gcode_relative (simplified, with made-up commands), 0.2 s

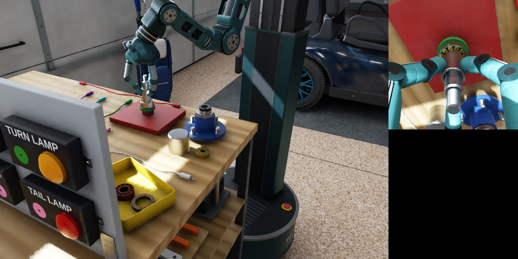R 492 -77 943, 0 0 -100, -82 57 0, 21, tips 0 -18 151, 16 9 151, -17 10 151. Base. Camera 1040 665 1308, -63 -61 -49, -70 72 0

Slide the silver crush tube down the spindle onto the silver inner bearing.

G91 G1 X0.0 Y0.0 Z0.9 A0.0 B0.0 C0.0 S18.3
M100 (thumb) 0.0 -16.9 8.0
M100 (index) 21.8 11.9 13.7
M100 (middle) -21.9 12.0 12.9
